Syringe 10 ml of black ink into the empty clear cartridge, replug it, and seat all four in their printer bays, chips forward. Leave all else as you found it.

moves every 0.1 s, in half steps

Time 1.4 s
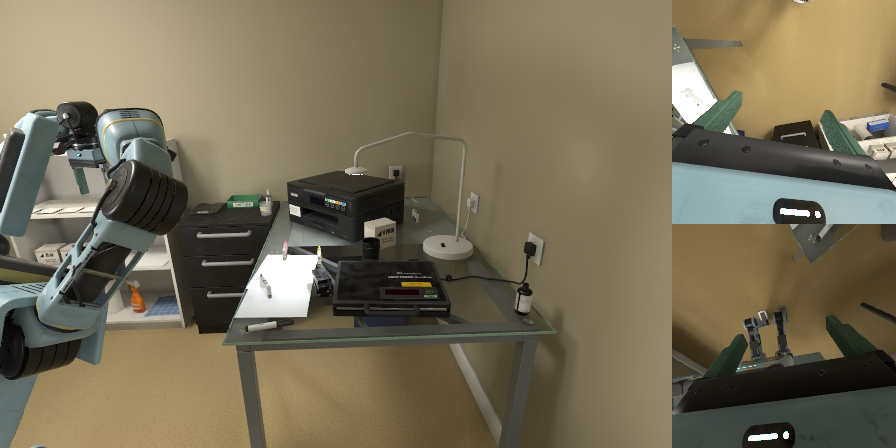C520 R386572448500600500591500460110e422541385 L326567498499600500408499540110e258549494

hold
R502498504502500500500
R507496507506502497500
R511490515511506493500
R518482524519508488500
R525478534523510486500
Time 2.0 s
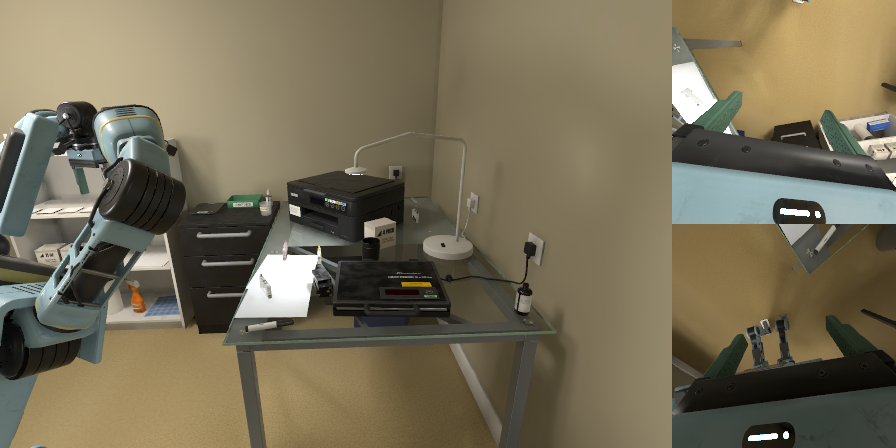C520 R388569451505600509590499456110e422540384 L326567498499600500408499540110e258549494

R530474537527512485500
R532474537529512485500
R532472537529512483500
R530472537529512483500
R530472537529510483500
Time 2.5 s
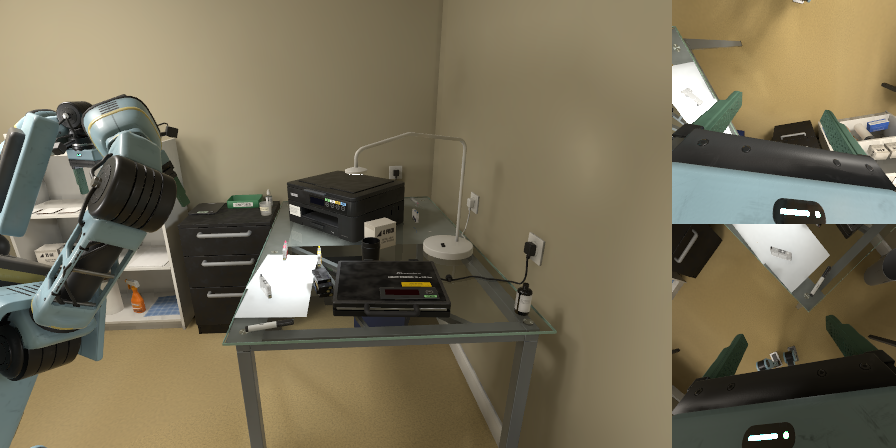C520 R397562461522593531584498446110e420538381 L326567498499600500408499540110e258549494

R530474535527510485500
R529474533525510486500
R521480526519508488500
R514486517513506493500
R507492507508504495500
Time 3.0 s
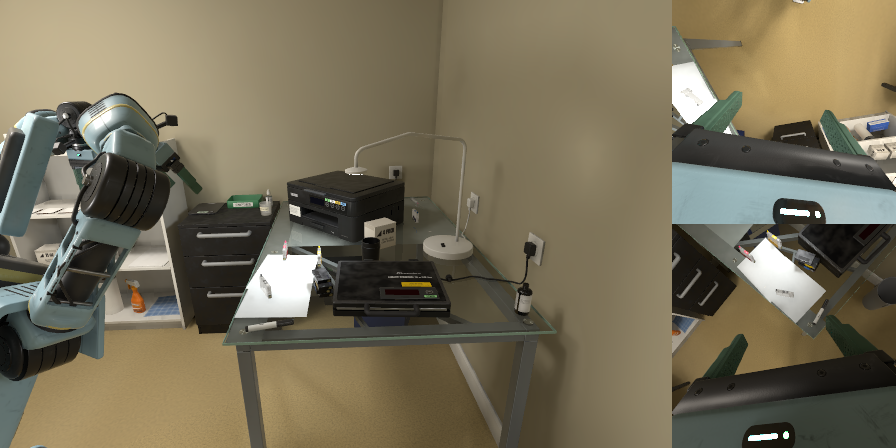C520 R403556468535582546580500439110e418537380 L326567498499600500408499540110e258549494

R504498504
hold
R500500500
hold
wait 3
R500500500502500504500
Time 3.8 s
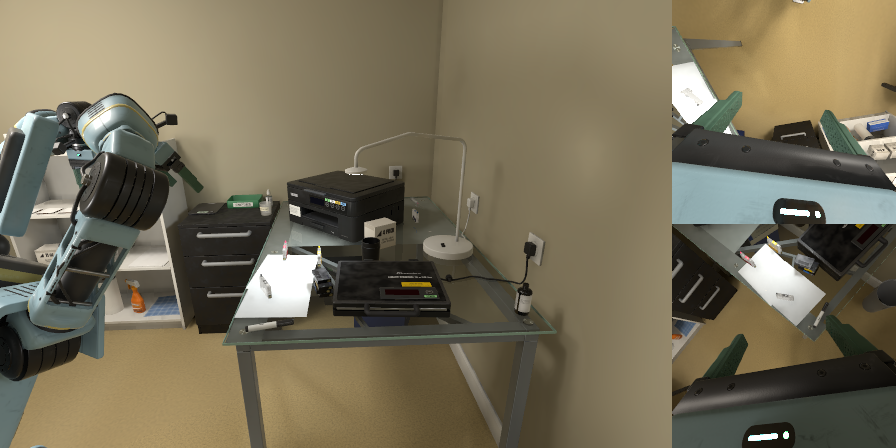C520 R403556469536581546579500439110e418537380 L326567498499600500408499540110e258549494

R500502498503502508500
R497504494505504512500
R497504492506504516500e504502480
R495504490508504521500e501502470
R493504491511506529500e505506465
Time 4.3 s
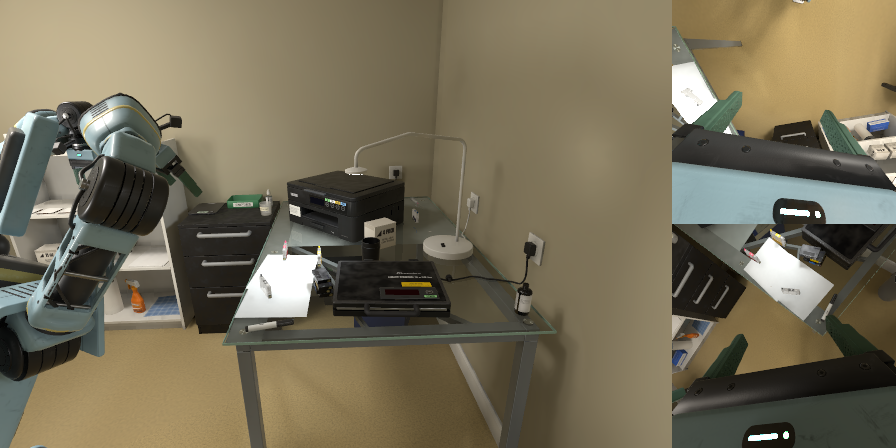C520 R403557467527582550577513437110e419538375 L326567498499600500408499540110e258549494

R491504489511508535500e508510463
R491500489514510539500e508512459
R487496487516512545500e510516455
R485492485517514553500e511518451
R485486485518514559500e511522449
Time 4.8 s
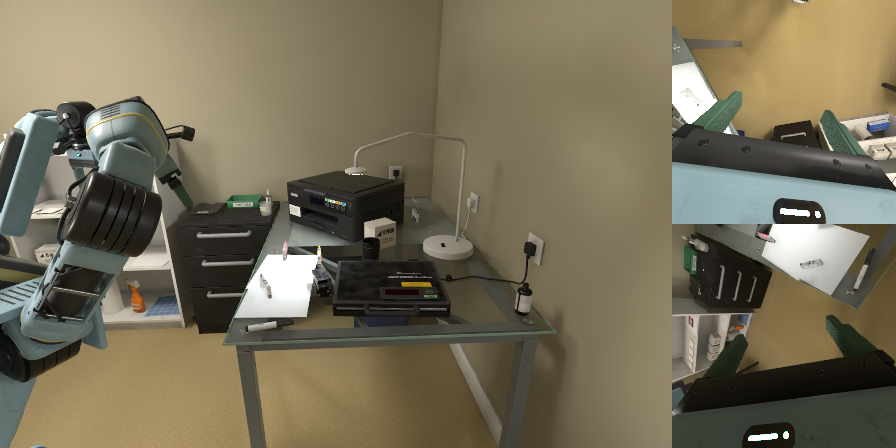C520 R399557464500580560558549435110e422541364 L326567498499600500408499540110e258549494

R485478487520516564500e513528447
R485468487523516572500e515536446
R487458487524518578500e515540446
R492448485522518584500e517544448
R502438484521518590500e517548452
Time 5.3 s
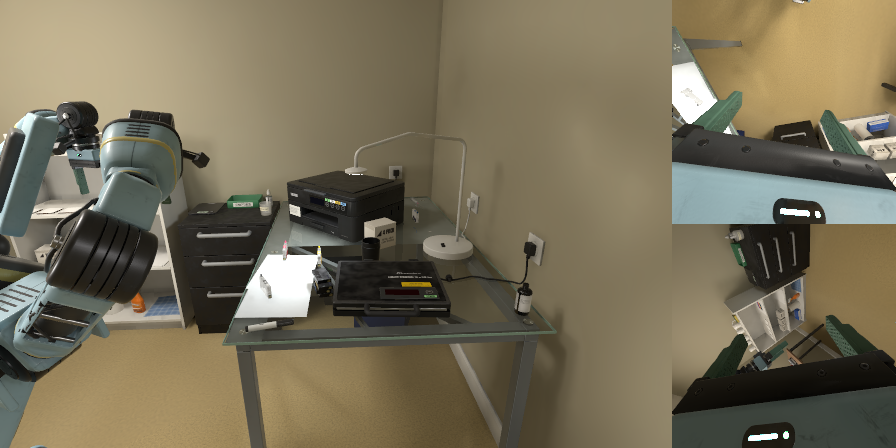C520 R396547461465552578500583445110e425551349 L326567498499600500408499540110e258549494

R514430483521516596500e520556456
R529428483520516601500e520560460
R544426482516514607500e523564466
R561432482515510611500e524568474
R575442485511508615500e524570482
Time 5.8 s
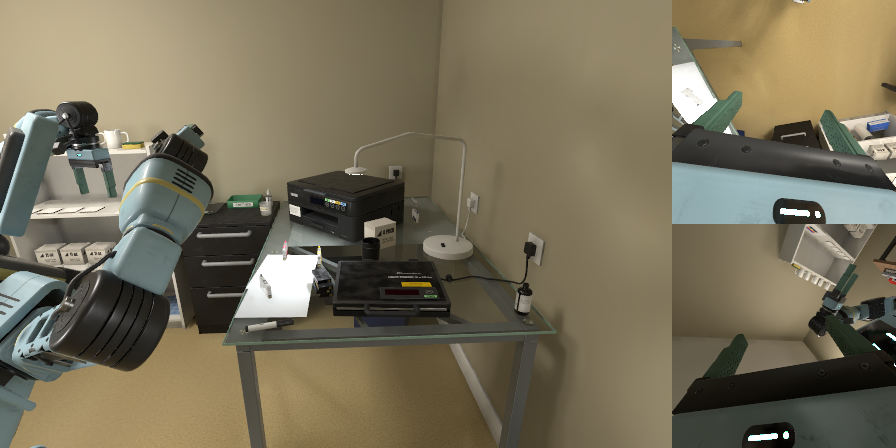C520 R405528456454493588422551463110e431567339 L326567498499600500408499540110e258549494

R589458489507506618500e525570490
R596480497501502618500e526568497
R597504509497498619500e527566507
R590530521491494617500
R582556536485492616500
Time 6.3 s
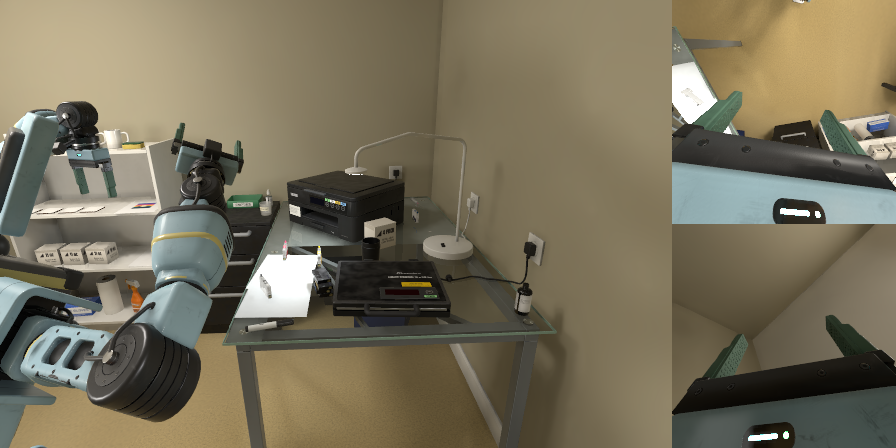C520 R429526456486457589419453464110e438585339 L326567498499600500408499540110e258549494

R567576550479490615500
R542594562472486609500e529550547
R513610569466484602500
R479624572459484592500e524540564
R453636571450482585500e522530566 Le498498498
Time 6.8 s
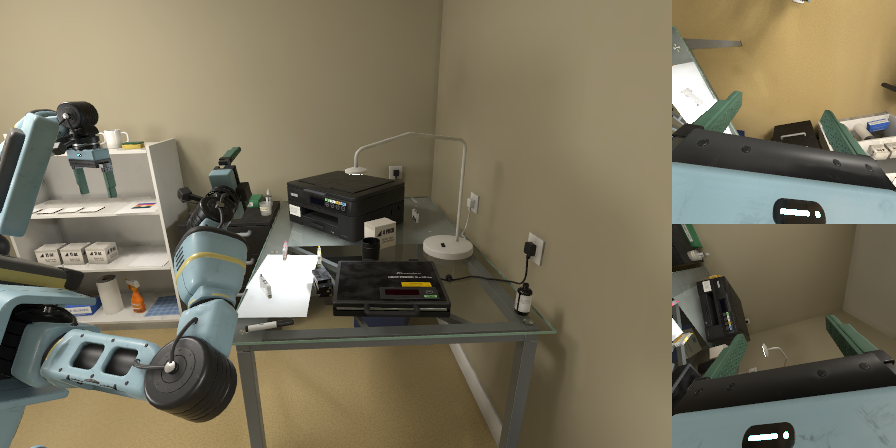C520 R436552473507482598502402481110e445599352 L326567498499600500408499540110e258549494

R426640563443480574500e521518568
R401642552436480566500e517510575
R385638533433480555500e513504575
R384626509434482541500e509498569
R384616489433482531500e505490570
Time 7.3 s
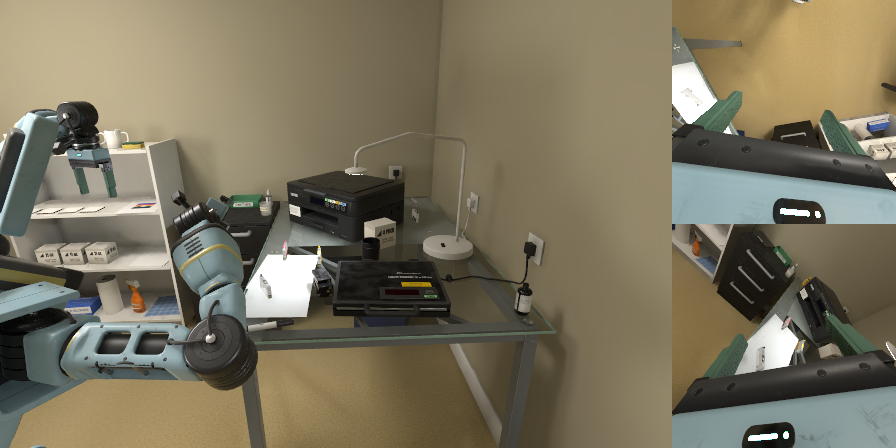C520 R410588485486537592552424538110e449601371 L326567498499600500408499540110e258549493

R393604472434482522500e502488564
R403594457435484514500e500484560
R416582446438486508500e497480555
R430570438444488501500e493474551
R444558437449488497500e492476545
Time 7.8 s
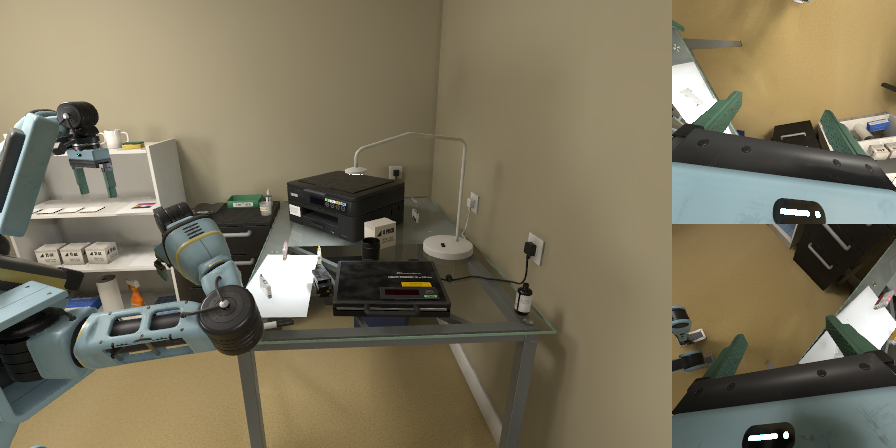C520 R386612473469578555552465578110e449596386 L326567498499600500408499540110e258549493

R456548438453490492500e494476541
R466540441457492492500e494474537
R477530446465494491500e493480529
R485522453471494491500e492484525
R490516461475494492500e494486521 Le498496500
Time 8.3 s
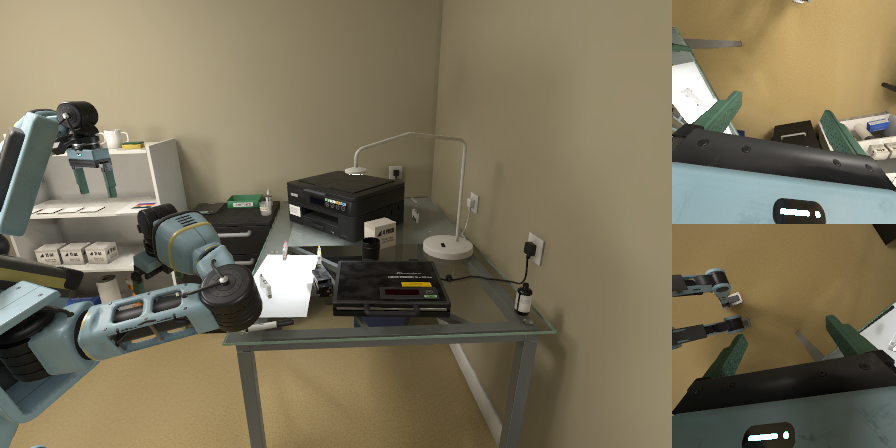C520 R378622458473594521545492589110e447591395 L326567498499600500408499540110e258548493

R493512471481496494500e493486515
R496508480487498495500
R499502490
R500500496498500498500
hold
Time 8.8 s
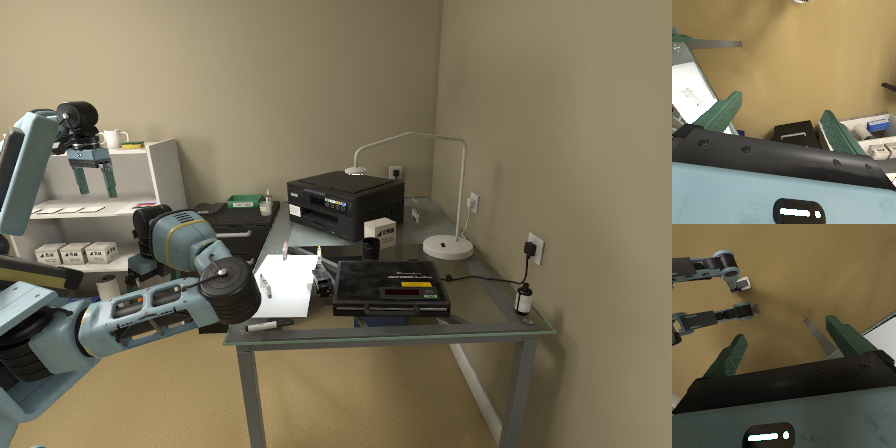C520 R377623453477597511543500590110e446589397 L326567498499600500408499540110e258549493

hold
hold
R500494502 L500494500
R500484500e499510510 L500484498e500486496
R500470500e497510512 L500470496e499470492
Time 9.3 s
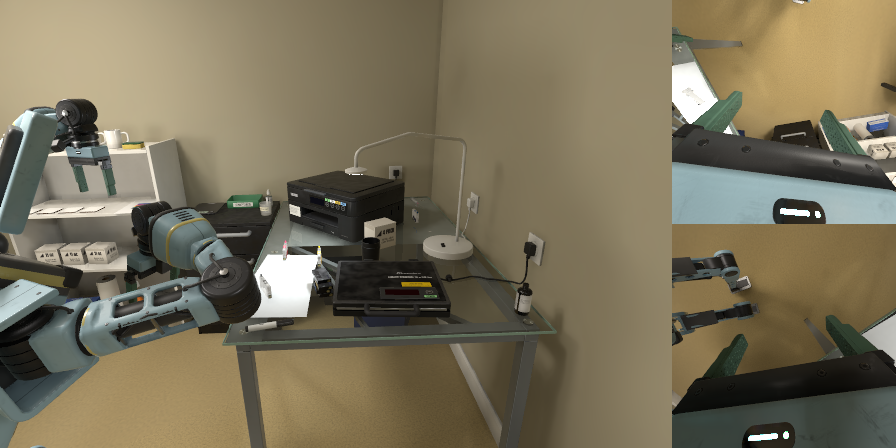C520 R376621453477597511543500590110e446589398 L326565497499600500408499540110e258547493

R500460500e495498511 L500458498e499460490
R500450500502500500500e495488511 L498450500502500500500e503456488
R500452500e493484511 L498450500e503458488
R500458500e495482509 L500458500e503462490
R500462500e495480507 L500464500e501464494
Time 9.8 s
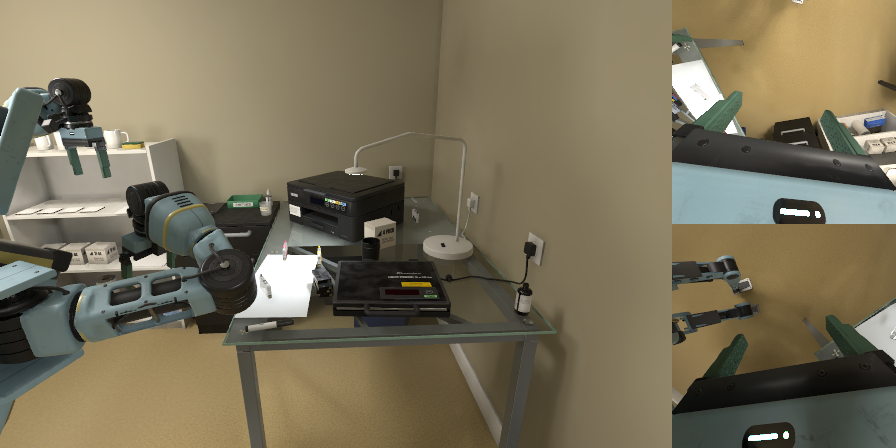C520 R376608453477597512543499590110e445586401 L326552497499600501408499540110e259536490

R500462500e494478505 L500462500e501462494
R500462500e494474505 L500460500e501458492
R500460500e494472505 L500458500e501458490
R500462500e494474505 L500462500e501462492
R500462500e494476505 L500464500e501462494
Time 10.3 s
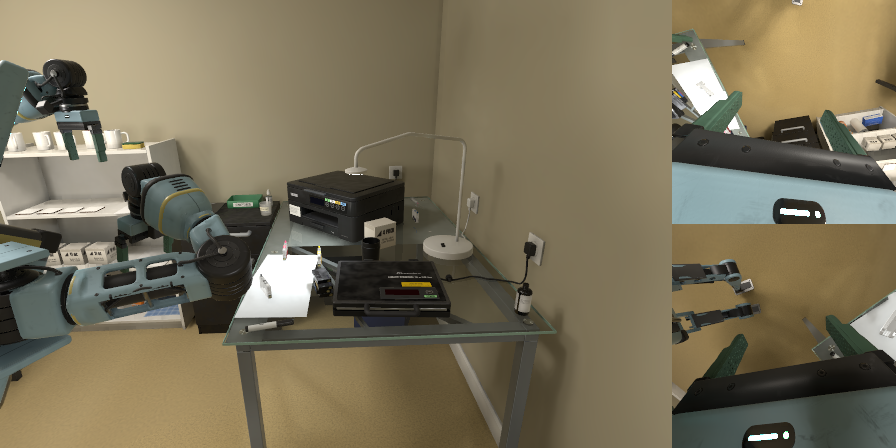C520 R376598453477597512543499590110e443580402 L326542497499600501408499540110e259526487

R500460500e494474505 L500462502e501460494
R500460500e494474505 L500460502e501458494
R500462500e492474505 L500460500e501458494
R500462502e492474503 L502462500e501460494
R502472500e492480501 L502472502e498464496
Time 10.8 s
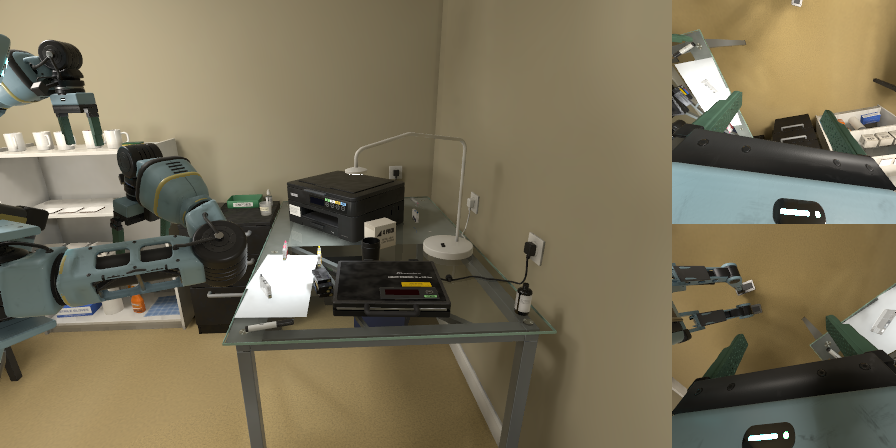C520 R376587453477597512543499590110e442573403 L326531497500600501408499540110e259515486

R502484500498500500500e494492503 L500484504498500500500e498474500
R500496500e494504505 L500498504
hold
R500500500
hold
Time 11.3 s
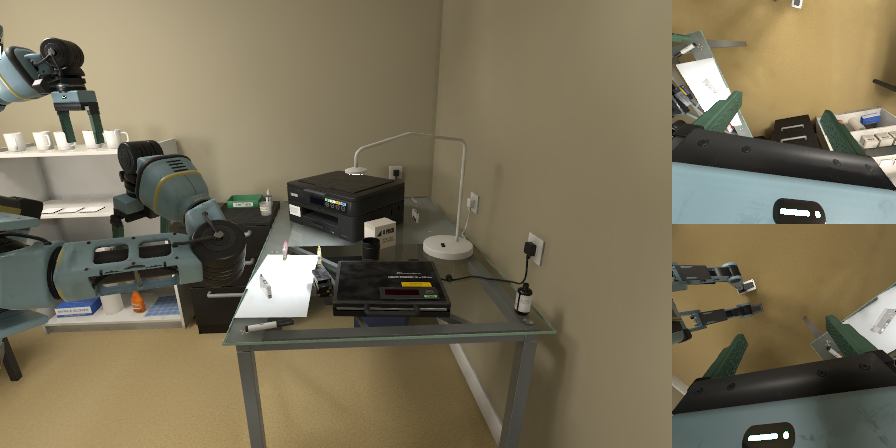C520 R377587453477597511543500590110e441573403 L326530498499600500408499540110e259512486

hold
hold
B502502498
B505505494
B508507490
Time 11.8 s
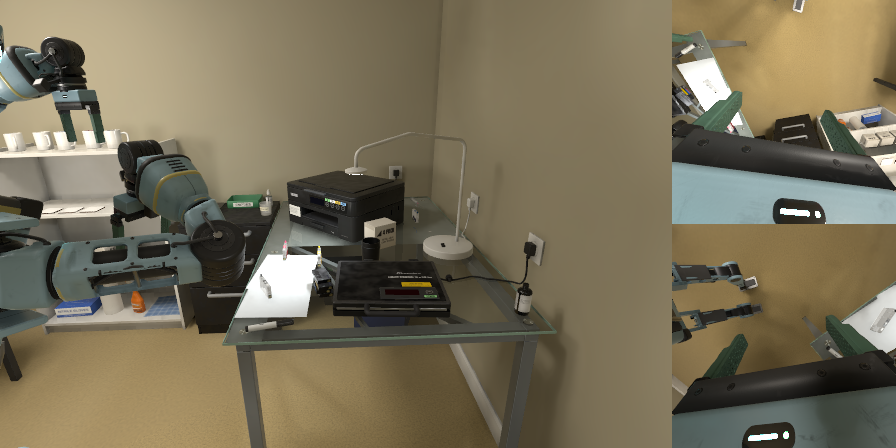C520 R377586454477597511544500590110e440573403 L327530499499600500409499541110e259512487

B510510487
B513513484
B516515481
B518517478
L500500502 B521520474
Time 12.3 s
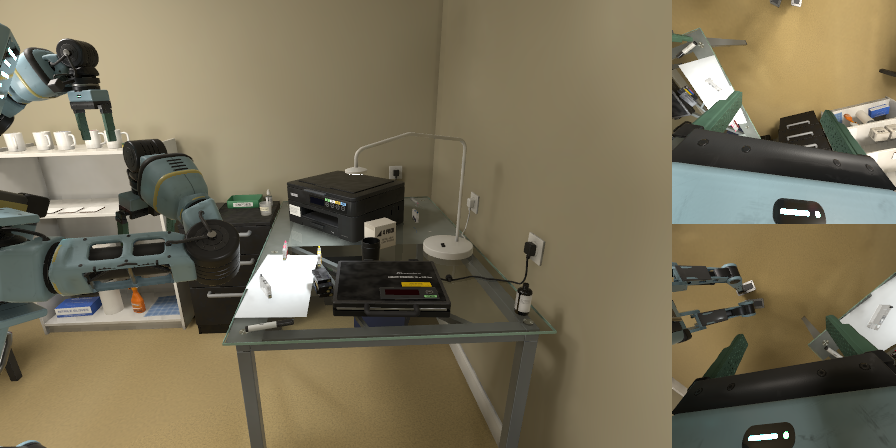C520 R378586459478597513550500587110e438573404 L331530507499600500412499547110e263512499

B523522471
B526524468
B528526466
B530528464
B532530461
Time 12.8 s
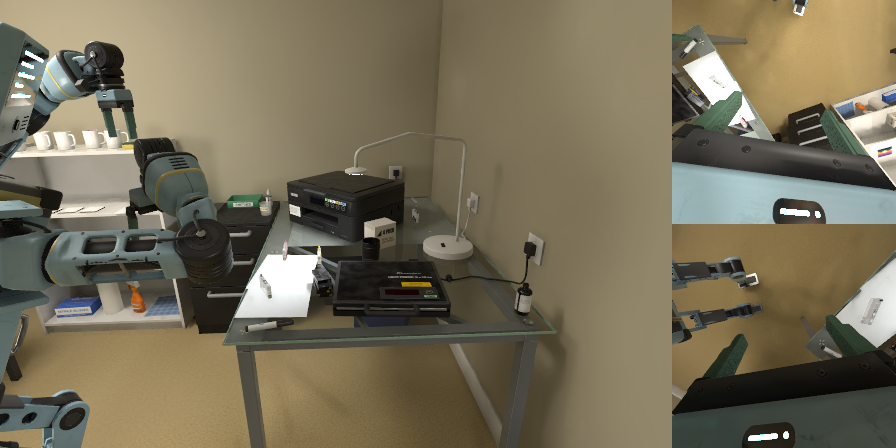C520 R381586468479597516560500580110e434572406 L340530522499600500418499558110e271512521

B534531459
B535533457
B537534455
B539536453
B540536452
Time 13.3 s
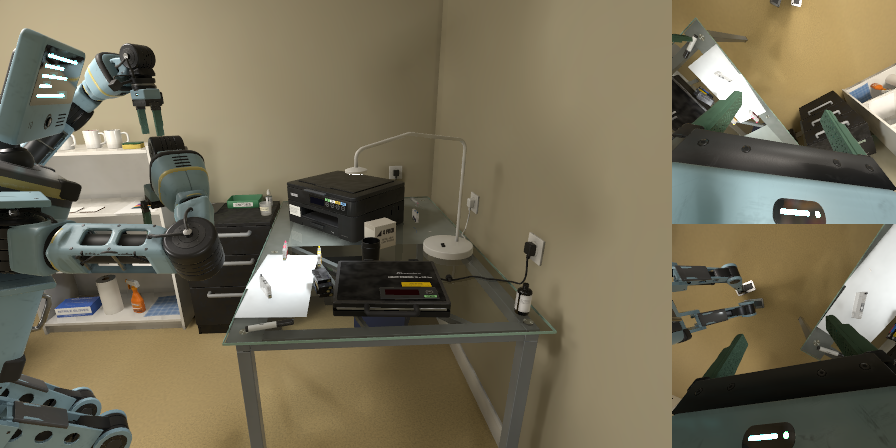C520 R386586479482597519573500568110e428572408 L355530539500600501429499571110e287512549

B540537451
B541537450
B542538450
B542538449
B542538449
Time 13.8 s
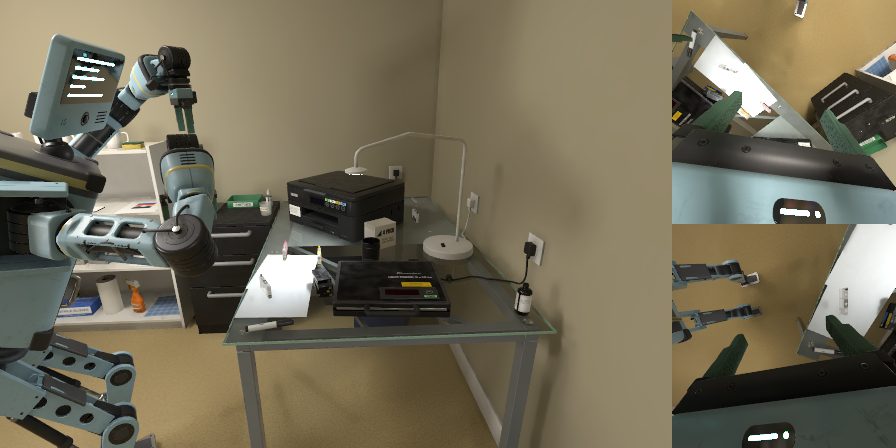C520 R394586490486597522584500554110e422572413 L375530555500600500444499583110e310512578

B542538449
B542539449
B542538449
B542538450
B541537451
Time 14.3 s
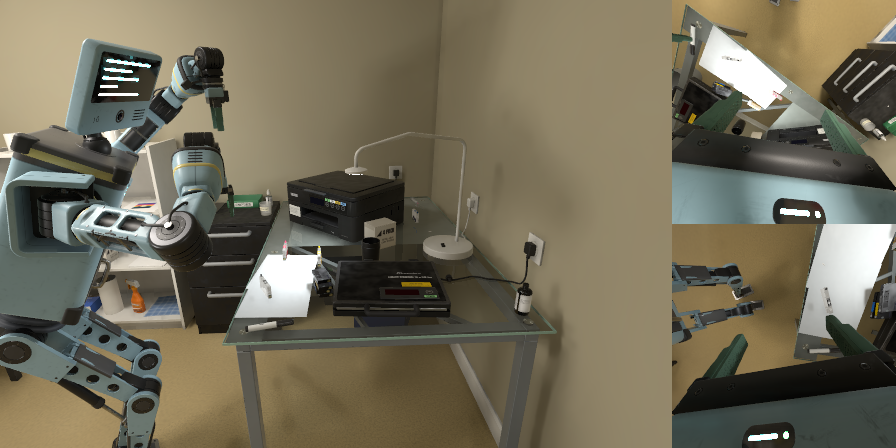C520 R403586498490597524592500538110e418572418 L396530565500600501458499591110e338512601

B539536453
B537534455
B536533456
B535532457
B533531459
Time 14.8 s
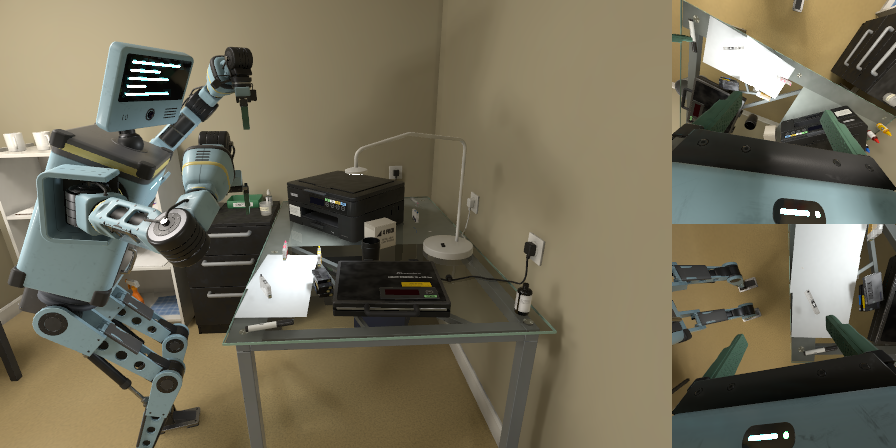C520 R415586505495597525598500521110e414572424 L420530573500600501476499597110e367512618

B531529462
B529527465
B527526467
B525524469
B523521472
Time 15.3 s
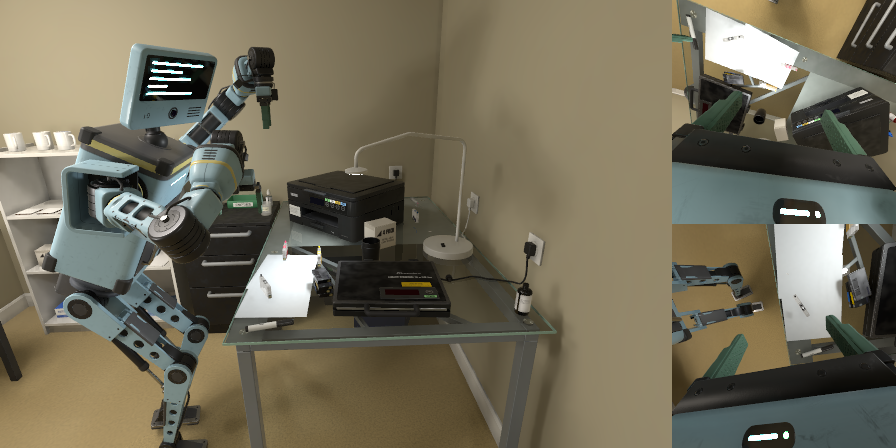C520 R423586509498597526600500508110e412572429 L436530576500600501488499599110e391512627

B520519475
B517516479
B514514482
B512512485
B509509489
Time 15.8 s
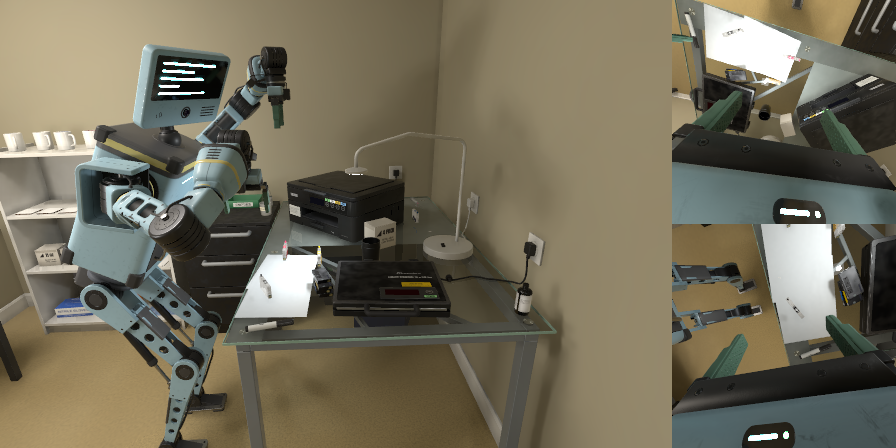C520 R428586511500597526600500501110e411572431 L446530576500600501496499600110e405512631

B507506492
B504504495
hold
hold
hold
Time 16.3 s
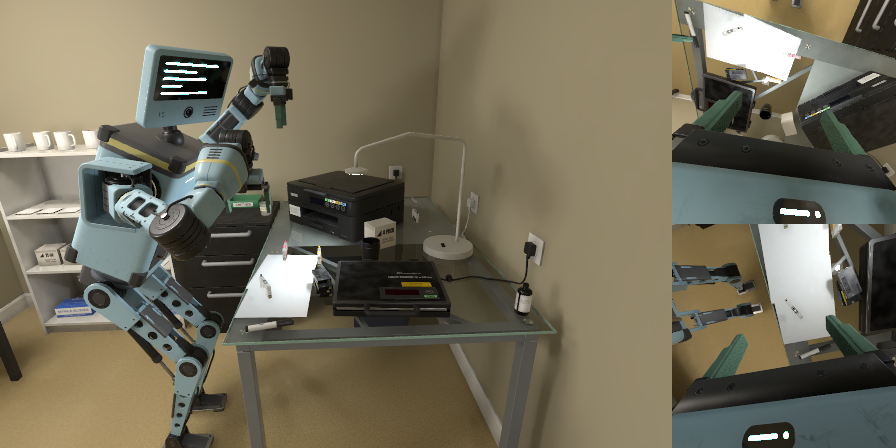C520 R429586511500597526600500500110e411572432 L447530576500600501497499600110e408512632

hold
hold
hold
hold
hold
L495514490494502499500
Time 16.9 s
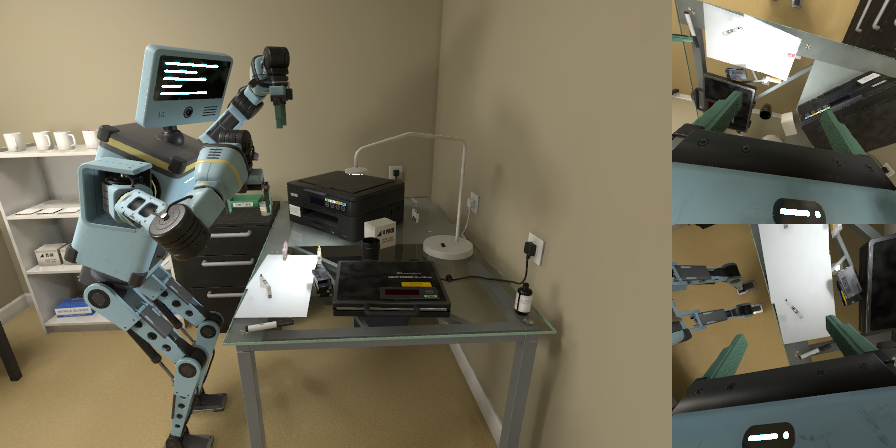C520 R429586511500597526600500500110e411572432 L447530576500600500497500600110e408512632

L488532479486504497488
L481560466474504497500
L473584452460502500479
L467600447451494509500e514570581
L465606445445488517488e512584581
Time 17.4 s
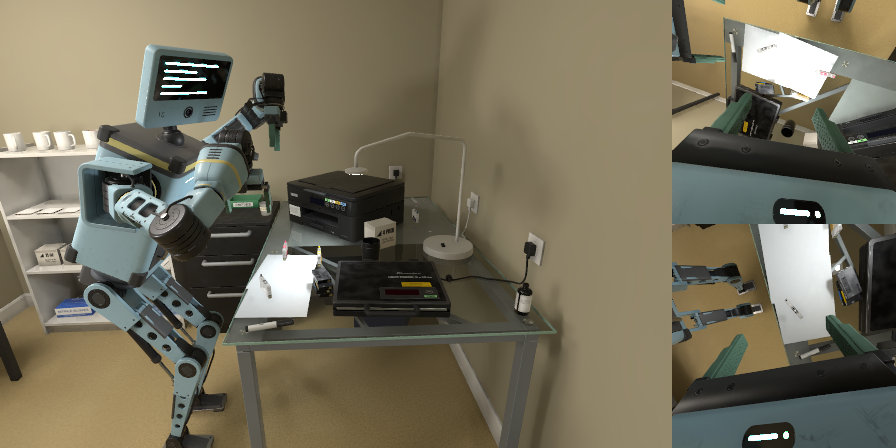C520 R429586511500597526600500500110e411572432 L441550565498595468495532595079e411523646

L465604449444480526500e511594575
L467600453447474533489e507598568
L469592455449468537500
L474590458454464541489
L476586460460462544500
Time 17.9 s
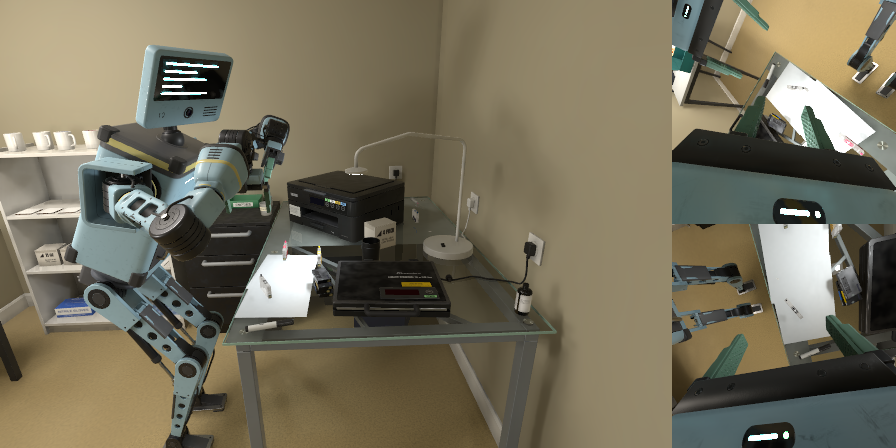C520 R429586511500597526600500500110e411573432 L433576553486568428456561566052e413547663

L480584462464460546489e493572529
L482584464468458547500e492558521
R500502500500500500478 L483584468472456547490e493550515
R500514504e498498498 L485582469480456544500
R499526510500500500460e495494494 L489578469484458540497
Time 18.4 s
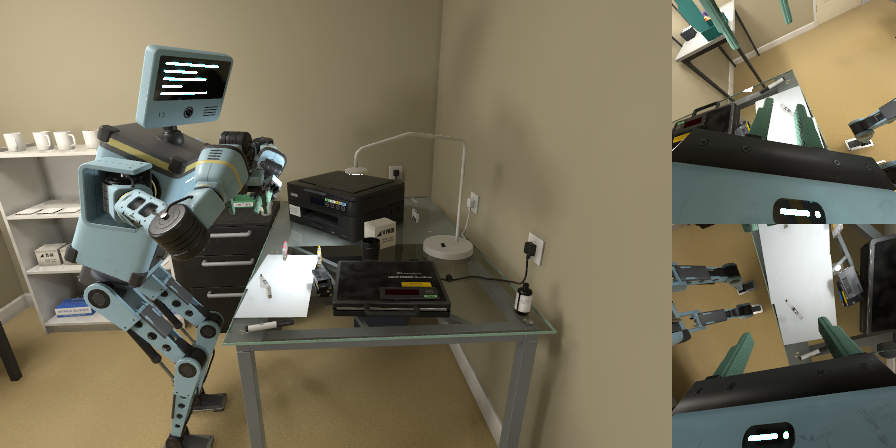C520 R429588512500597526600500500083e411572432 L428598543496545411414544526028e412562667

R499536512500500500460e496500496 L489566471487464533500
R499544514e498514500 L488554475493472527500
R499548514 L492546481496476522500e532398419
R501550514 L499548486498474520500e528434421
R502562518500500500477 L498560482498468524500e534468414
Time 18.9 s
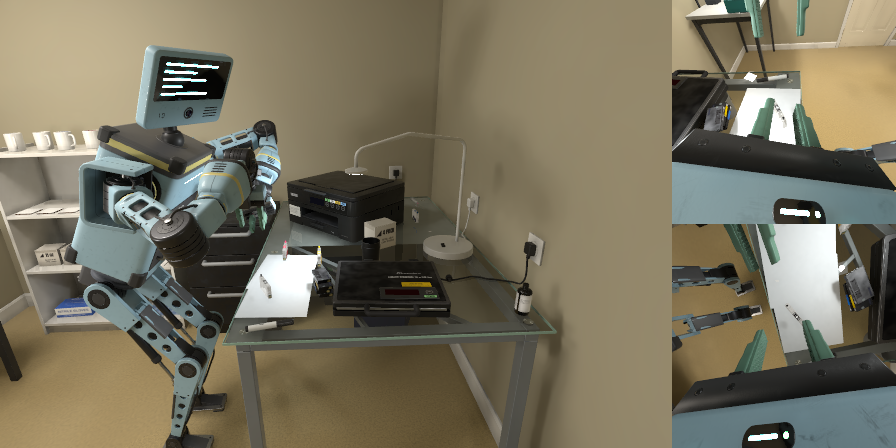C520 R429601516500597526600500500044e411576432 L426613538510540409403523500028e419544651

R501588526 L499582470499458528500e547494381
R501612528 L500604462501448532500e551542379
R500616524 L502610458505444528500e543594405
R498604520 L502600464508448521500e530614433
R499568514 L501566474507462511500e514592458
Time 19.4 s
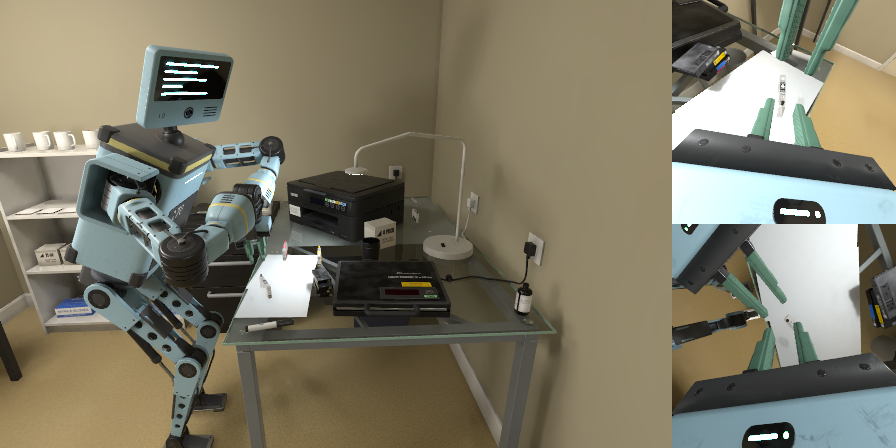C520 R429628522499597526600501500028e409590434 L426639528538548421410501457028e429559625

R499540506 L500538484505478508500e504562482
R500516502 L501516492500490504500e500536502
R500508500 Le499520508
hold
L500500500
